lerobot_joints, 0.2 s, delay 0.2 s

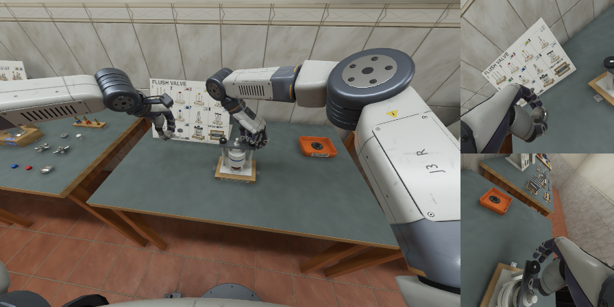R joints 110 -2 -117 62 111 -113 163, 563 -51 177, 0 0 -100, -32 -95 0, 40, tips 14 20 124, 23 75 125, 4 74 126, -10 41 61, -22 40 55. L joints 123 58 -119 112 77 -59 54, 567 256 202, 0 0 -100, -100 8 0, 34, tips 15 -22 124, 23 -70 125, 6 -71 126, -10 -43 56, -22 -42 51. Torso joints 607. Base. Head 3 45. Camera 132 5 542, 71 4 -70, 6 -100 0
{"right_j1.pos": 109.8, "right_j2.pos": -1.8, "right_j3.pos": -116.8, "right_j4.pos": 62.4, "right_j5.pos": 110.9, "right_j6.pos": -112.8, "right_j7.pos": 163.5, "right_grip.pos": 41, "right_thumb_x.pos": 14.0, "right_thumb_y.pos": 19.6, "right_thumb_z.pos": 124.5, "right_index_x.pos": 23.5, "right_index_y.pos": 74.8, "right_index_z.pos": 125.2, "right_middle_x.pos": 3.6, "right_middle_y.pos": 73.5, "right_middle_z.pos": 125.6, "right_ring_x.pos": -9.6, "right_ring_y.pos": 41.2, "right_ring_z.pos": 60.6, "right_little_x.pos": -21.9, "right_little_y.pos": 40.1, "right_little_z.pos": 54.7, "left_j1.pos": 123.0, "left_j2.pos": 58.1, "left_j3.pos": -118.8, "left_j4.pos": 111.7, "left_j5.pos": 76.5, "left_j6.pos": -59.2, "left_j7.pos": 53.6, "left_grip.pos": 35, "left_thumb_x.pos": 15.0, "left_thumb_y.pos": -21.8, "left_thumb_z.pos": 124.0, "left_index_x.pos": 23.2, "left_index_y.pos": -69.8, "left_index_z.pos": 125.5, "left_middle_x.pos": 6.2, "left_middle_y.pos": -71.4, "left_middle_z.pos": 125.6, "left_ring_x.pos": -10.3, "left_ring_y.pos": -43.3, "left_ring_z.pos": 56.0, "left_little_x.pos": -21.9, "left_little_y.pos": -41.9, "left_little_z.pos": 51.4, "t1.pos": 607.3, "forward.pos": 0.0, "left.pos": 0.0, "turn_left.pos": 0.0, "pan.pos": 3.2, "tilt.pos": 44.8}

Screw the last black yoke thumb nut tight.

{"right_j1.pos": 111.4, "right_j2.pos": -1.7, "right_j3.pos": -115.8, "right_j4.pos": 61.9, "right_j5.pos": 111.4, "right_j6.pos": -114.7, "right_j7.pos": 162.7, "right_grip.pos": 40, "right_thumb_x.pos": 14.1, "right_thumb_y.pos": 19.9, "right_thumb_z.pos": 124.7, "right_index_x.pos": 23.7, "right_index_y.pos": 72.5, "right_index_z.pos": 125.2, "right_middle_x.pos": 6.4, "right_middle_y.pos": 73.3, "right_middle_z.pos": 125.0, "right_ring_x.pos": -9.6, "right_ring_y.pos": 40.9, "right_ring_z.pos": 63.7, "right_little_x.pos": -21.5, "right_little_y.pos": 40.8, "right_little_z.pos": 57.7, "left_j1.pos": 123.1, "left_j2.pos": 58.2, "left_j3.pos": -118.8, "left_j4.pos": 111.8, "left_j5.pos": 76.5, "left_j6.pos": -59.2, "left_j7.pos": 53.7, "left_grip.pos": 20, "left_thumb_x.pos": 15.2, "left_thumb_y.pos": -29.8, "left_thumb_z.pos": 122.4, "left_index_x.pos": 22.6, "left_index_y.pos": -66.1, "left_index_z.pos": 124.7, "left_middle_x.pos": 6.2, "left_middle_y.pos": -66.9, "left_middle_z.pos": 125.1, "left_ring_x.pos": -10.6, "left_ring_y.pos": -42.8, "left_ring_z.pos": 56.5, "left_little_x.pos": -21.2, "left_little_y.pos": -41.0, "left_little_z.pos": 52.1, "t1.pos": 607.4, "forward.pos": 0.0, "left.pos": 0.0, "turn_left.pos": 0.0, "pan.pos": 3.1, "tilt.pos": 44.7}
